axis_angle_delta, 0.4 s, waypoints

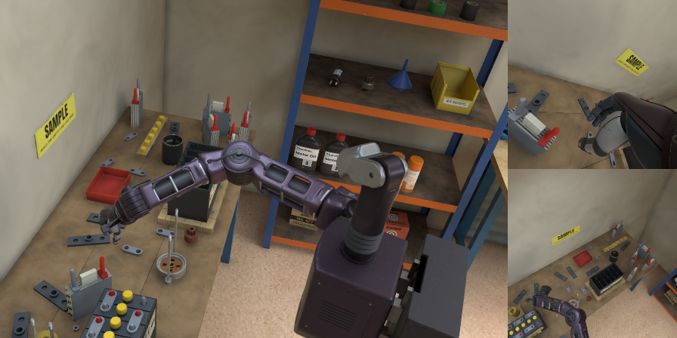R 652 -64 1009, 0 1 -100, 91 -42 0, 28, tips 12 19 105, 18 60 105, 3 59 105, -10 60 102, -23 62 92. Base. Camera 34 751 2011, 25 -77 -59, -91 -39 13

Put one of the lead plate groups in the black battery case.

position: 0.3 0.8 -0.2; rotation: -0.26 0.18 0.95 0.9; thumb: 0.0 0.0 0.0; index: 0.0 0.0 0.0; ring: 0.0 0.0 0.0; little: 0.0 0.0 0.0
base: 2.1 7.3 -0.2
